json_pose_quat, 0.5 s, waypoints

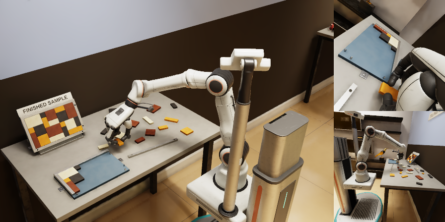R 506 345 900, 1 8 -100, 7 99 8, 9, tips 24 44 155, 26 84 157, 9 64 89, -14 61 79, -31 59 72. Base. Camera -754 1153 1982, 64 -57 -52, -66 -75 2
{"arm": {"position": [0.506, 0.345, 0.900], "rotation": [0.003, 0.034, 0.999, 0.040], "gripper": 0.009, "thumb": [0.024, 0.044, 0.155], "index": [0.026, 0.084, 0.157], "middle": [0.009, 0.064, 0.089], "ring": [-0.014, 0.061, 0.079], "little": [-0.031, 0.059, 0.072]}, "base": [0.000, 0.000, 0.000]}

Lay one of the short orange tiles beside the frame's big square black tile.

{"arm": {"position": [0.466, 0.538, 0.897], "rotation": [0.003, 0.002, 0.994, 0.114], "gripper": 0.000, "thumb": [0.025, 0.055, 0.150], "index": [0.027, 0.074, 0.152], "ring": [-0.014, 0.062, 0.079]}}
